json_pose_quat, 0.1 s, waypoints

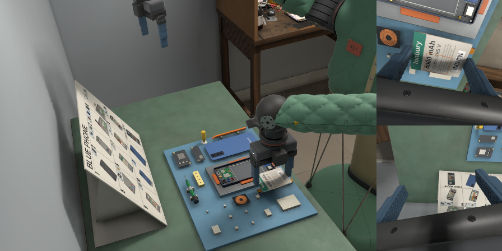R 782 -299 343, 0 0 -100, 0 100 0, 110. L 721 161 68, 0 0 -100, -96 27 0, 84. Camera 1264 716 829, -39 -70 -60, -83 55 -10
{"right": {"position": [0.782, -0.299, 0.343], "rotation": [0.001, 0.000, -1.000, 0.001], "gripper": 0.110}, "left": {"position": [0.721, 0.161, 0.068], "rotation": [0.000, -0.606, 0.795, 0.002], "gripper": 0.084}}

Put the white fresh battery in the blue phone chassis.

{"left": {"position": [0.722, 0.089, 0.068], "rotation": [0.001, -0.609, 0.793, 0.001], "gripper": 0.074}}
